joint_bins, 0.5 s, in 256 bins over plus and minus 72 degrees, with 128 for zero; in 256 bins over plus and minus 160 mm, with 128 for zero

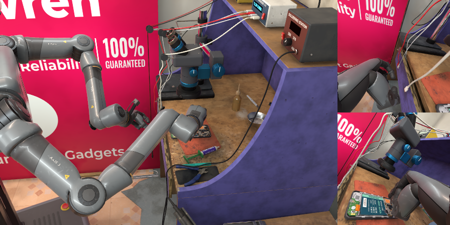R joints 27 49 -20 98 78 -41 -20, 680 -187 167, 33 37 -87, 66 57 50, 0, tips 24 43 82, 24 49 125, 6 44 75, -13 41 67. L joints 81 24 -103 104 40 -97 -151, 557 -27 81, 69 -25 -68, -14 -97 21, 10, tips 17 -28 107, 26 -65 109, 6 -44 75, -13 -40 67. Torso joints 498. Base. Camera 184 -990 887, 35 73 -58, 90 -43 0

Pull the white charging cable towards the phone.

128 128 128 128 128 128 128 182 123 84 155 131 165 126 128 128 128 128 128 128 128 128 128 128 128 128 128 26 128 128 128 128 128 128 128 128 128 128 128 128 128 128 128 128
